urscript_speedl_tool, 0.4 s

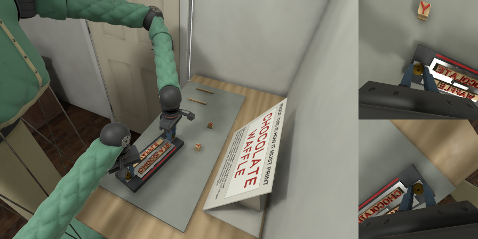R -190 656 412, 0 100 -1, -88 0 -48, 25. L -31 655 613, 0 100 0, -47 0 -88, 25. Base. Camera 709, 0 67 74, 100 -1 0

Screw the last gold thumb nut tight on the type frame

speedl(in_tool([0.000, 0.000, 0.000, 0.00, -0.01, 0.30]), a=5) # right
rq_move(165) # right
speedl(in_tool([-0.001, 0.001, -0.001, 0.00, 0.00, 0.30]), a=5) # left
rq_move(170) # left
set_base([0.000, 0.000, 0.000])
